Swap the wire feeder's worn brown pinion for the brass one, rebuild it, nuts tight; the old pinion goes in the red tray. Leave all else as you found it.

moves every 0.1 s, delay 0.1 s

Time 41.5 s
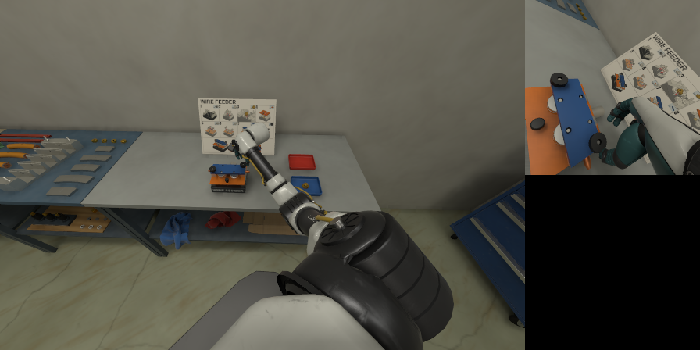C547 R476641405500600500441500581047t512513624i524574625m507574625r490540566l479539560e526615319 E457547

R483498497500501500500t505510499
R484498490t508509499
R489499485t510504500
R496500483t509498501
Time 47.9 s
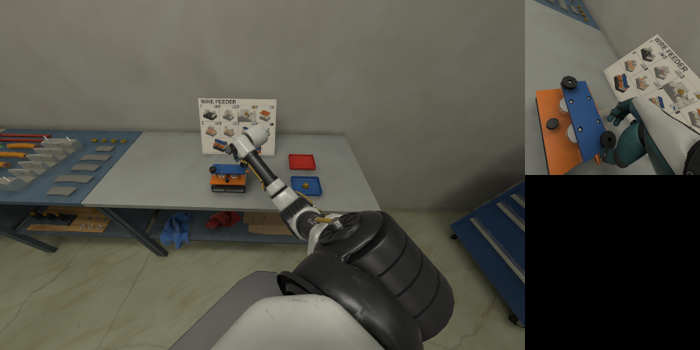C547 R475640400500600500442500581046t512514625i524574625m507574625r490540566l479539560e528617315 E457547

Rt500510499
R501498503t500511499
R504498507t501512499
R504497511t501513499
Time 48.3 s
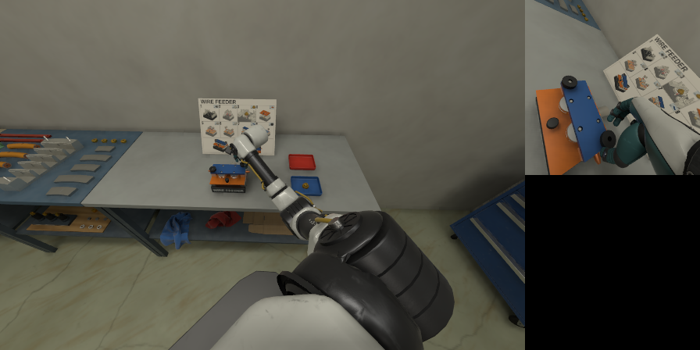C547 R476640400500600500442500581045t513515625i524574625m507574625r490540566l479539560e528617316 E457547

R500497514
R494498513t503513498
R489498509
R486497504t505506499
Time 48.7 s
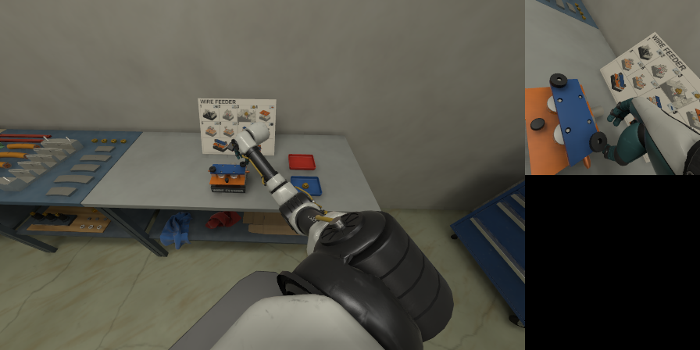C547 R476640405500600500442500581037t511523624i524574625m507574625r490540566l479539560e526615318 E457547

R486497499t505500500
R488498493t504497501
R491498489t502495501
R495498487t500493501
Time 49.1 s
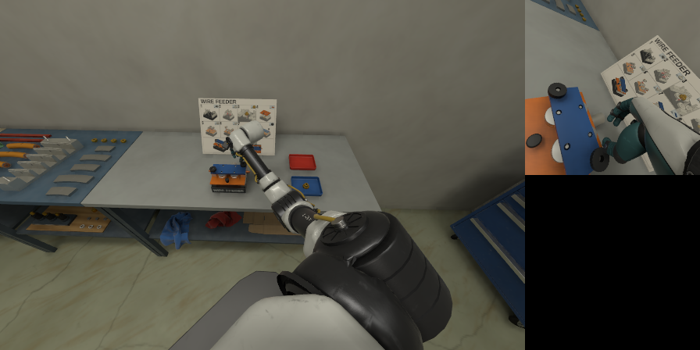C547 R471640406500600500441500581031t516529623i524574625m507574625r490540566l479539560e521614318 E457547

R500499486t499491501
R505499487t498490502
R510499489t497489502
R513499493t496491501
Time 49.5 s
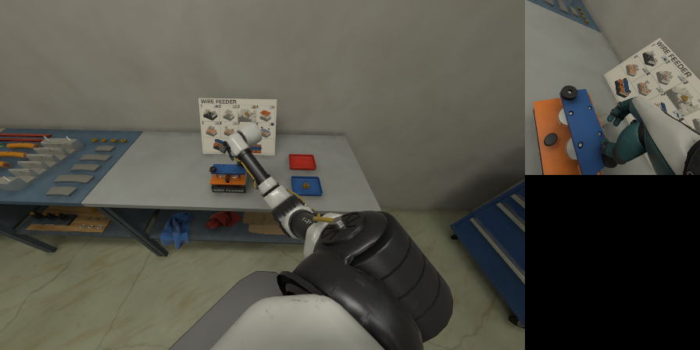C547 R471639401500600500442500581035t519524624i524574625m507574625r490540566l479539560e522617316 E457547

R515499499t494494500
R514498499t494498500
R512497493t495502500
R508497490t497504499
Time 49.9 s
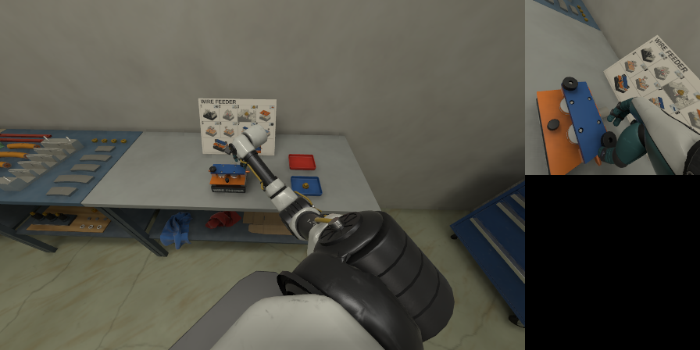C547 R476640400500600500442500581046t515513625i524574625m507574625r490540566l479539560e528617315 E457547

R503497493t501504499
Rt502503499
Rt502502500
hold
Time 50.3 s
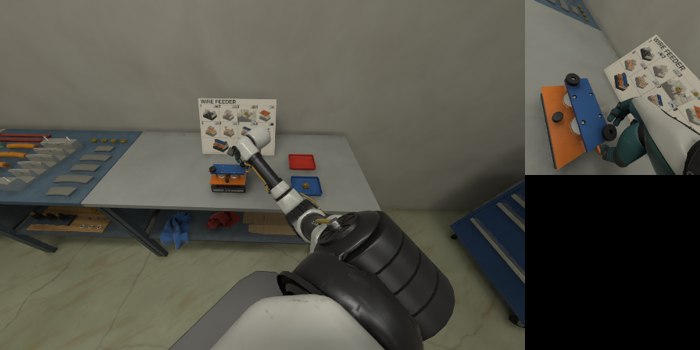C547 R478639397500600500442500581041t514518624i524574625m507574625r490540566l479539560e531618314 E457547

hold
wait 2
R501498499
hold
hold
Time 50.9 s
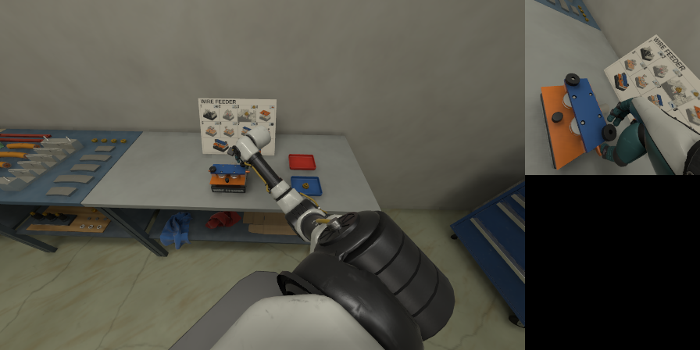C547 R478639397500600500442500581040t515519624i524574625m507574625r490540566l479539560e532618314 E457547

hold
Rt500511500i499489500m500489500
hold
Rt500511500i500488500m500489500
Rt500498500i500499500
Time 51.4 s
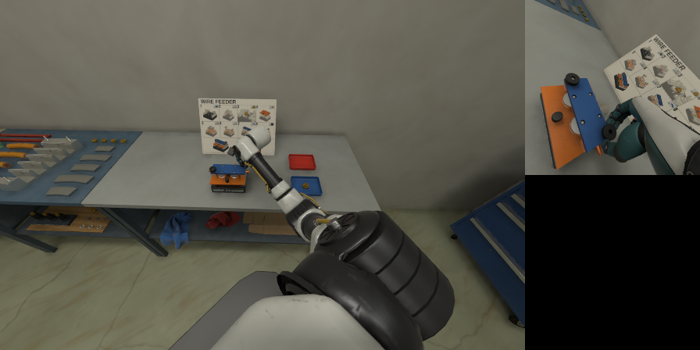C547 R478639397500600500442500581024t514527625i524566626m507565625r490540566l479539560e532618314 E457547

Rt501503499i500499499m500499499
Rt502510497i499497498m499498498r500500498l500500498
Rt502516496i499494498m499496497r500500497
Ri499493498m500495498l501500497
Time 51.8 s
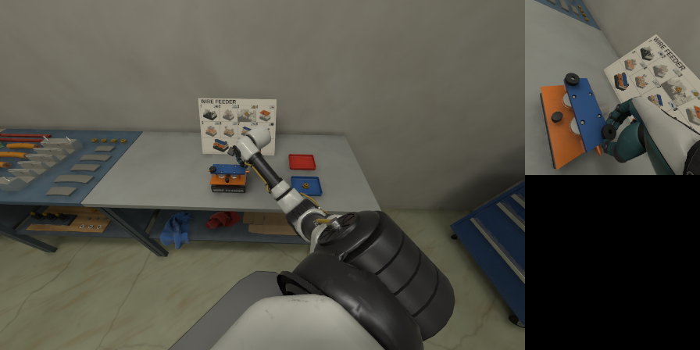C547 R478639397500600500442500581022t515527624i524565625m506564625r490540564l479539559e532618314 E457547

R499496498500496500500i499492498m500494498r500500497
R499494499500488500500r500500497l501500498
R499492499500482500500l500500498
R500492499500481500500m500495498r500500497l500500498
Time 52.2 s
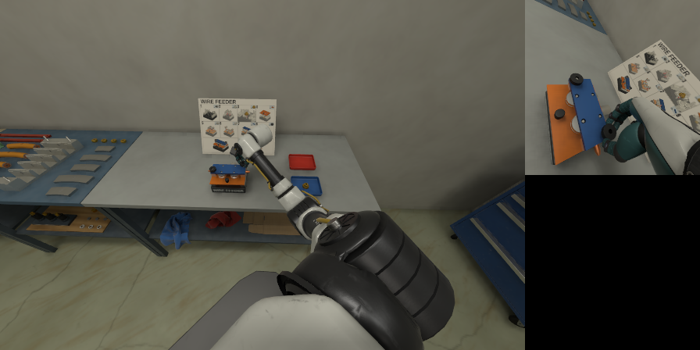C547 R478638397500600500433500574021t515528624i524565625m506563625r491540561l479539556e533617315 E457547

R500493498500485501500
Rt501513496r499501497l500501498
hold
hold
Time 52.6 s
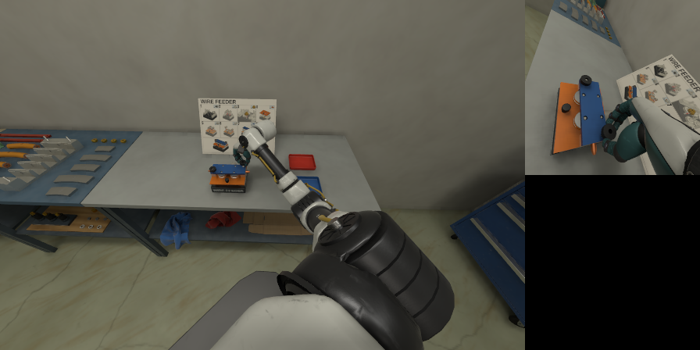C547 R478637397499600500421500562021t515528624i524565625m506563625r490541558l479540553e536614318 E457547

R500498499r500501499l500501498
R500497499
R502492499
R506488498500503499500t500513497r500501499
R518492496500512499500
